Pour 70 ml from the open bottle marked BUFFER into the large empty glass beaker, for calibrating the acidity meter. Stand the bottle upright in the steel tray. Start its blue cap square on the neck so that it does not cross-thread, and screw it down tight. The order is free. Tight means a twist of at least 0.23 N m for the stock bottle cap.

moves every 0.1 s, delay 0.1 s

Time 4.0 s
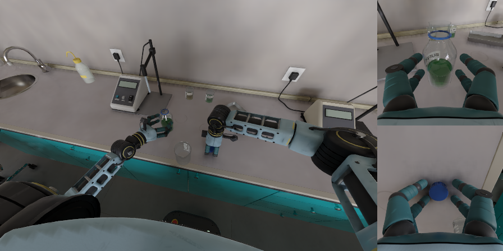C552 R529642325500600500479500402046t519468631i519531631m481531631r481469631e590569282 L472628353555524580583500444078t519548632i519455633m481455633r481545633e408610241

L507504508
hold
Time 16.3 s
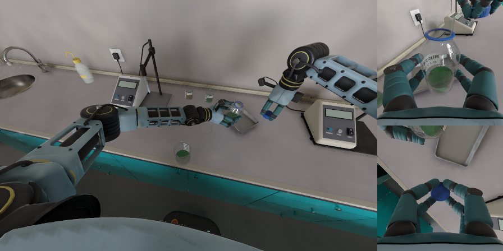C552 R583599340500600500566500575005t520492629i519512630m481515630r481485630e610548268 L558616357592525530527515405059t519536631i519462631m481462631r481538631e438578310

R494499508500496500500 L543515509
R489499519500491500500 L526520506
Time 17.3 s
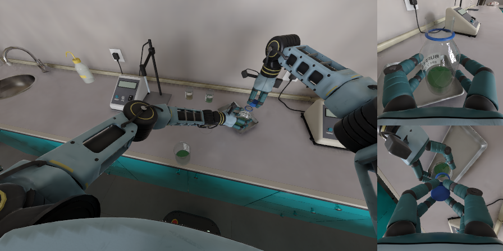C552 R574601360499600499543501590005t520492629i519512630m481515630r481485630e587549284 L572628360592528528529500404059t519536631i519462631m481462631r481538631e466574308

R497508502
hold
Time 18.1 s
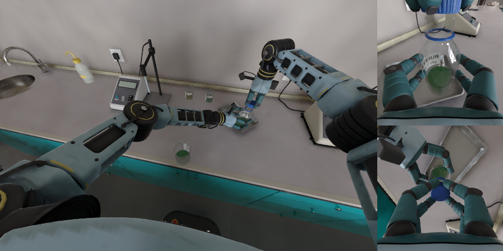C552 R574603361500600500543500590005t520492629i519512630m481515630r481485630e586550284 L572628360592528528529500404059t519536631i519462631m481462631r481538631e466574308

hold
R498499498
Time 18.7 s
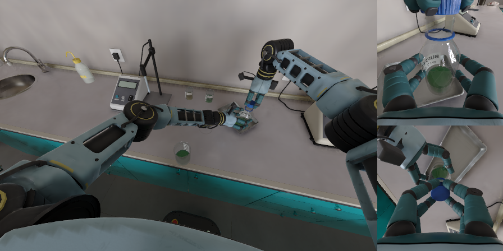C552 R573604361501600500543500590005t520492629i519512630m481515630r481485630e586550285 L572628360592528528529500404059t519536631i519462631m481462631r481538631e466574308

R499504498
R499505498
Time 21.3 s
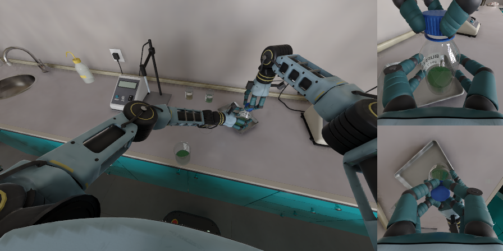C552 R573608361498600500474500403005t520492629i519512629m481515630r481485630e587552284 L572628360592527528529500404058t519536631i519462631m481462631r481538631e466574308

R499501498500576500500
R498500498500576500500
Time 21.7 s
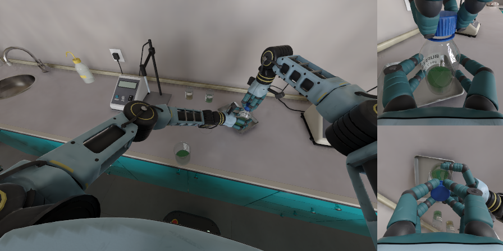C552 R573608361498600502412499453005t520492629i519512629m481515630r481485630e588552284 L572628360592527528529500404058t519536631i519461631m481462631r481538631e466574308

R499501498500575500500
R499501498500576500500
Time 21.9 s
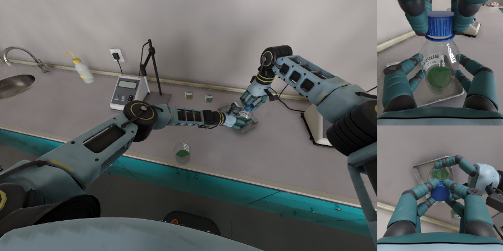C552 R573608361499600502400499491004t520492629i519512629m481515630r481485630e588552284 L572628360592527528529500404059t519536631i519461631m481462631r481538631e466574308

R499501498500572500500
R499500499500553500500
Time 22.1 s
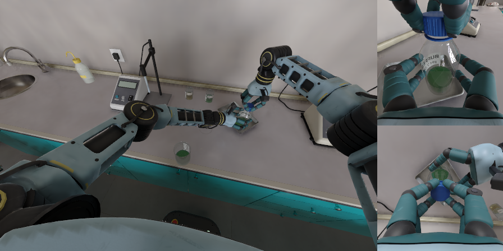C552 R573608361500600502405499530004t520492629i519512629m481515630r481485630e588552284 L572628360592527528529500404059t519536631i519461631m481462631r481538631e466574308

R499500499500532500500
hold
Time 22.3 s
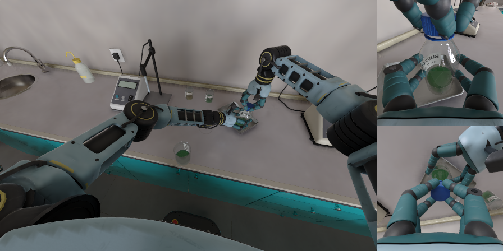C552 R573608361500600502414499551004t520492629i519512629m481516630r481485630e588552284 L572628360592527527528500404059t519536631i519461631m481462631r481537631e466574308

hold
hold
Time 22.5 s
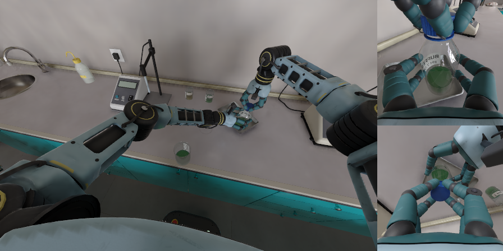C552 R573608361501600502416499554004t520492629i519511629m481516631r481485630e588552284 L572628360592528527528500404059t519536630i519461631m481462631r481537631e466573308

hold
R499501499500507500500
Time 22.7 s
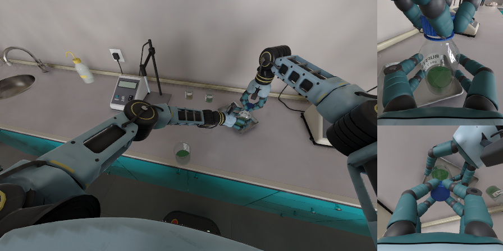C552 R573608361501600502416499554003t520492629i519511629m481516631r481485630e588552284 L572628360592528527528500404059t519536630i519461631m481462631r481537631e466573308

R499501499500511500500
R499501499500511500500
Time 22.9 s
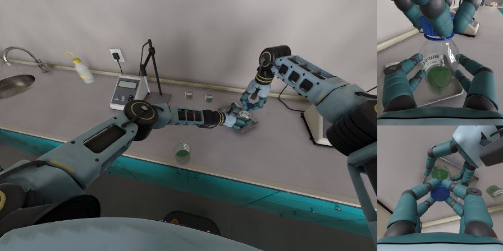C552 R573608361501600502418499558003t520492629i519511629m481516631r481485630e588552284 L572628360592528527528500404059t519535630i519461631m481462631r481537631e466573308

R500501499500508500500
hold
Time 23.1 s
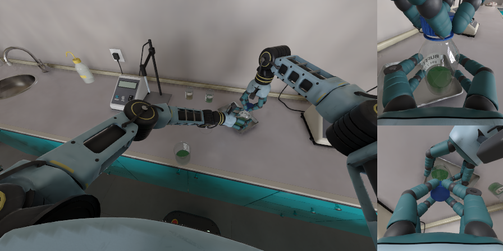C552 R573608361501600502421499561003t520492629i519510629m481516631r481485630e588552284 L572628360592528526528500404059t519535630i519460631m481461631r481537631e466573308

hold
hold
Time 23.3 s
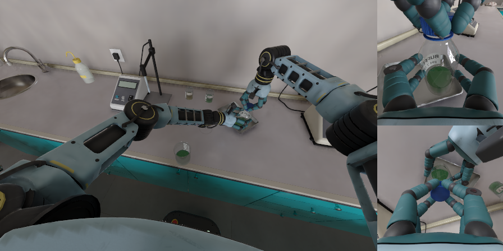C552 R573608361501600502421499562003t520492629i519510629m481516631r481485630e588552284 L572628360592528526527500404059t519535630i519460632m481461631r481536631e466573308

hold
Rt499514492i500478487m500471484r500528485 Lt500488498i500522496m500522496r500480496
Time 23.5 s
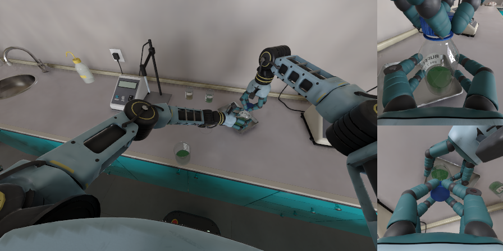C552 R573608361501600502421499562003t520492629i519510629m481516631r481485630e588552284 L572628360592528526527500404059t519535630i519460632m481461631r481536631e467573308

Rt499499499i500495497m500489495r500510495 Lt500501500i500501500m500501500r500501500
Rt499481502i500517502m500510500r500489500 Lt500502500i500498500m500498500r500502500
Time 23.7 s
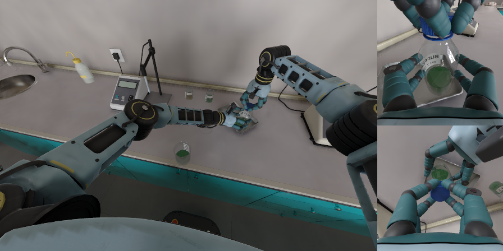C552 R573608361501600502421499562004t520490629i519510629m481517631r481484630e588552284 L572628360592528526527500404061t519535630i519459631m481460631r481537631e466573308

Rt499477502i500525502m500519500r500481500 L500500500t500504500i500497500m500497500r500504500
Rt499475502i500527502m500521501r500480501 Lt500512500i500490500m500491500r500511500
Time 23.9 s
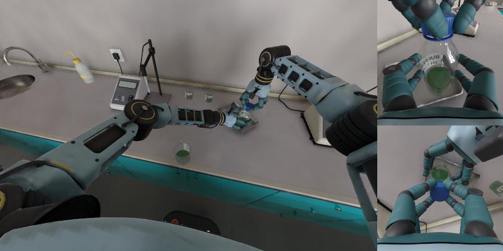C552 R573608361501600502422499563027t519477631i519520630m481523631r481477630e588552284 L573628360592528527528500404064t519538630i519457632m481458631r481538631e466573308

Rt499486500m500515500 Lt500521500i500481499m500479499r500519500
R499499498t500495500i500507500m500506500r500494500 Li500486499m500485499
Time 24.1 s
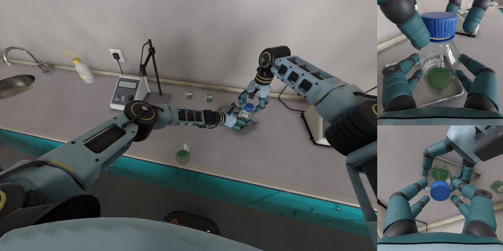C552 R573608361501600502423499563055t519465631i519535631m481535631r481465631e588552284 L573628360592528528529500404082t519548631i519450632m481451632r481547631e466574308

Ri500501500m500501500r500499500 Lt500510500i500493499m500492499
Rt500501500i500498500m500499500r500501500
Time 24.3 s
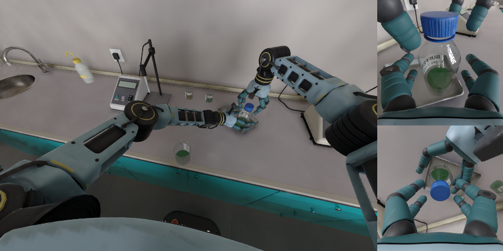C552 R573608361501600502423499563057t519464631i519537631m481536631r481464631e588552284 L573628360592528528529500404099t519557630i519442631m481442631r481556631e466574308

Lt500500501i500501500
R499495498m500499500 L494498497
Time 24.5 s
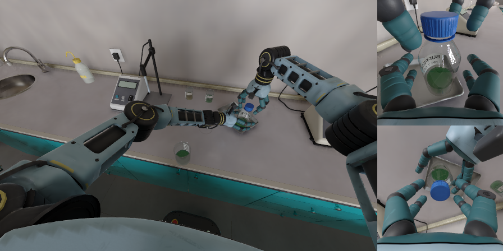C552 R573608361501600502423499563056t519464631i519536631m481536631r481464631e588552284 L573628360592528528529500404099t519558631i519443631m481443631r481557631e466574308

R499489498 L486496495
R499479496 L474493491
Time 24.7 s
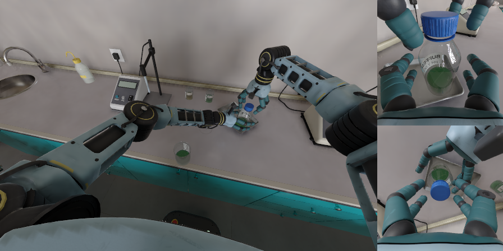C552 R573607361501600502423499563055t519464631i519535631m481536631r481464631e588552284 L571628360592528528529501404099t519558631i519443631m481443631r481557631e464574309

R498468493501498500500 L460489486
R498459487504495500500e519480490 L449483483
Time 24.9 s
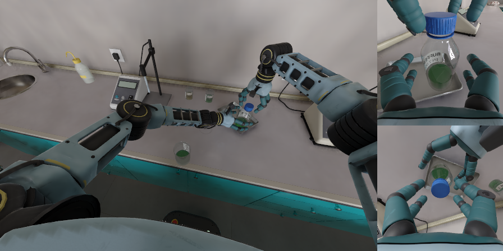C552 R573603360501600502422499563055t519464631i519535631m481536631r481465631e589550283 L566627359592528529530501404099t519558631i519443631m481443631r481557631e457574310

R497454479507491499500e532477480 L441477480
R497453473510488498500 L441473479
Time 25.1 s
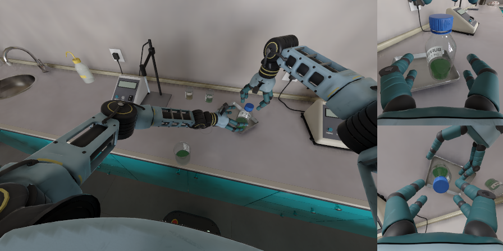C552 R573597358501600506420497560055t519464631i519535631m481535631r481465631e594547281 L558624356592528529530500405098t519557631i519443631m481443631r481557631e445576311

R498457471510487498500 L445473479
R498466476508489499500 L458478482
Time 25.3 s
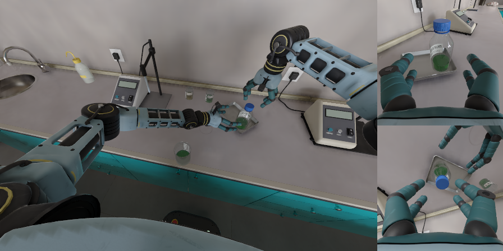C552 R573590354502599512416495554055t519464631i519535631m481535631r481465631e600543277 L549620354592528529530501405098t519557631i519443631m481443631r481557631e433577309

R499479484 L475486487
hold
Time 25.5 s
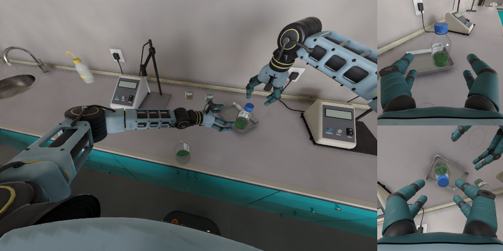C552 R572585351502599516413494550055t519464631i519535631m481535631r481465631e604542274 L543617352592528529530501404098t519557631i519443631m481443631r481557631e426577308

L497497496
R500499499500499500500
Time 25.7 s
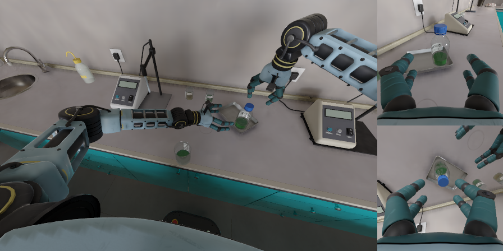C552 R572584351501599516413493549055t519464631i519535631m481535631r481465631e604541273 L543617352592528528529501404098t519557631i519443631m481443631r481557631e425576308

hold
hold
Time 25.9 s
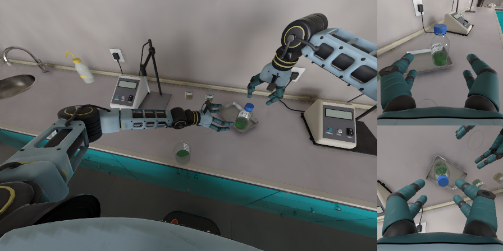C552 R572584351501599516413493548055t519464631i519535631m481535631r481465631e604541273 L543617351592528528529500404098t519557631i519443631m481443631r481557631e425576307

hold
hold
